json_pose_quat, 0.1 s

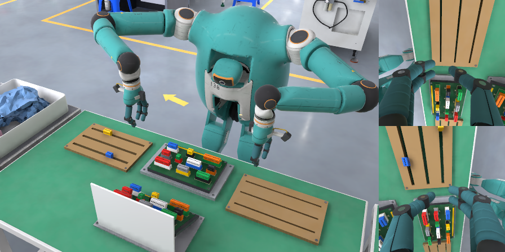R 428 -235 139, -6 1 -100, -100 0 6, 25, tips 0 -22 146, 12 20 146, -12 21 147. L 432 228 141, -7 1 -100, 100 -4 -7, 25, tips 0 22 145, 12 -21 146, -12 -21 147. Base. Camera 1302 400 880, -73 -35 -58, -44 90 2
{"right": {"position": [0.428, -0.235, 0.139], "rotation": [0.019, 0.706, -0.708, -0.025], "gripper": 0.025, "thumb": [0.000, -0.022, 0.146], "index": [0.012, 0.020, 0.146], "middle": [-0.012, 0.021, 0.147]}, "left": {"position": [0.432, 0.228, 0.141], "rotation": [0.026, -0.721, -0.692, 0.022], "gripper": 0.025, "thumb": [0.000, 0.022, 0.145], "index": [0.012, -0.021, 0.146], "middle": [-0.012, -0.021, 0.147]}, "base": [0.000, 0.000, 0.000]}

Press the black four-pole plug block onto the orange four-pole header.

{"right": {"position": [0.429, -0.244, 0.139], "rotation": [0.021, 0.706, -0.708, -0.025], "index": [0.012, 0.021, 0.146], "middle": [-0.012, 0.022, 0.147]}, "left": {"position": [0.432, 0.229, 0.141], "index": [0.012, -0.020, 0.146], "middle": [-0.012, -0.021, 0.146]}}
